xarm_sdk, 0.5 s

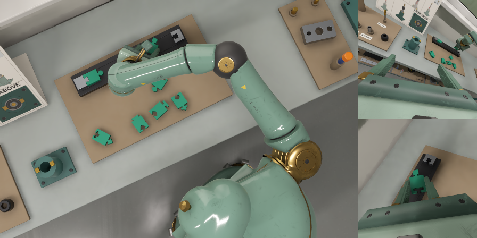R 649 -176 91, 25 -62 -74, -93 -37 0, 36. L 366 378 232, 76 -34 -55, -22 -94 27, 110. Base. Camera 308 -3 1363, 9 -7 -99, -68 -73 -1
right.set_servo_cartesian([649.0, -175.7, 91.4, -179.6, -42.4, -68.4])
right.set_gripper_position(278)
left.set_servo_cartesian([365.9, 377.9, 231.7, 153.6, -52.1, 8.4])
left.set_gripper_position(850)
base.move(0.0, 0.0, 0.0)

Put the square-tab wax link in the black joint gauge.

right.set_servo_cartesian([650.1, -206.4, 88.8, -179.3, -42.6, -90.6])
right.set_gripper_position(201)
left.set_servo_cartesian([365.9, 377.9, 231.7, 153.6, -52.1, 8.5])
base.move(0.0, 0.1, 0.0)
